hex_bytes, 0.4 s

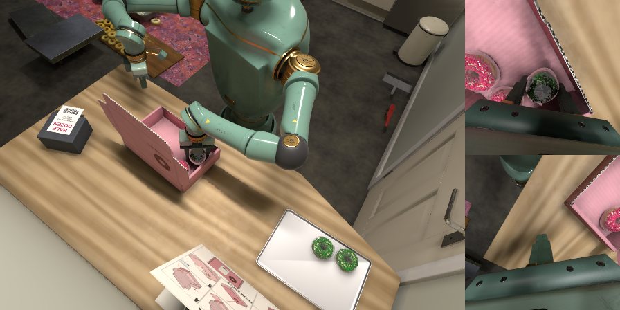R -260 764 755, 1 100 0, 27 0 -96, 0. L -52 851 518, 0 100 0, 99 0 10, 57. Base. Camera 873, 7 85 52, 100 -8 0

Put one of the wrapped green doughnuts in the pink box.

800800800800800800FFF8028008027FD8017E4632800800800
